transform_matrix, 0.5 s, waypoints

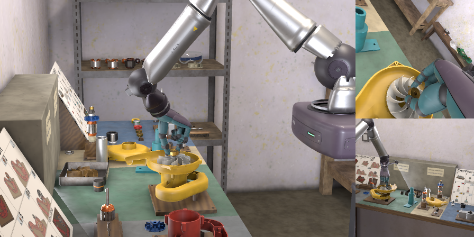R 437 -231 134, 1 -1 -100, -88 -47 0, 7, tips 17 32 124, 15 63 125, 7 45 63, -10 43 56, -22 42 51. Base. Camera 683 1330 604, -16 -96 -23, -99 16 1
matrix: 0.466 -0.885 0.007 0.437 -0.885 -0.466 -0.013 -0.231 0.015 0.000 -1.000 0.134; gripper: 0.007; thumb: 0.017 0.032 0.124; index: 0.015 0.063 0.125; middle: 0.007 0.045 0.063; ring: -0.010 0.043 0.056; little: -0.022 0.042 0.051
base: 0.000 0.000 0.000

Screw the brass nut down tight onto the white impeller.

matrix: -0.612 -0.791 -0.003 0.433 -0.791 0.612 0.003 -0.228 -0.001 0.004 -1.000 0.134; gripper: 0.000; thumb: 0.016 0.050 0.118; index: 0.018 0.044 0.118; ring: -0.010 0.044 0.056; little: -0.021 0.041 0.052
base: 0.000 0.000 0.001
